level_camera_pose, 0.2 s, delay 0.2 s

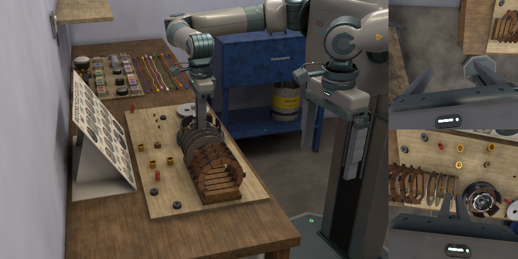R 10 607 1189, 0 100 0, -25 0 97, 16. L 276 472 765, 0 100 0, -41 0 91, 128. Base. Camera 1552, -1 46 89, 100 2 0
R502652547500600500475500597016 L569618441500600500459500591128 B500500500

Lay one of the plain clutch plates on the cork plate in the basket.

R502652547500600500475500597000
